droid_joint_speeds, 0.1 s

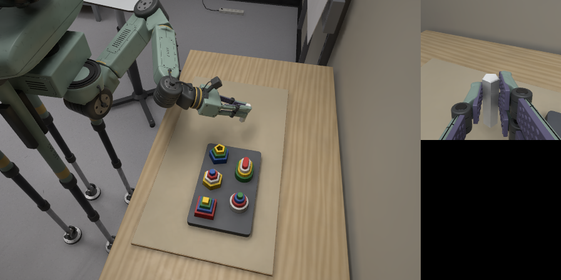R joints -73 109 76 144 134 88 -97, 710 56 133, 86 30 -41, 33 -94 0, 18. Torso joints 587. Base. Camera 724 -617 820, -10 61 -79, 98 17 0

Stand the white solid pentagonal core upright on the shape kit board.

[0.19, -0.01, 0.82, -0.01, 1.12, 0.46, -0.56, 0.91, 0.000, 0.000, 0.000, 0.00]
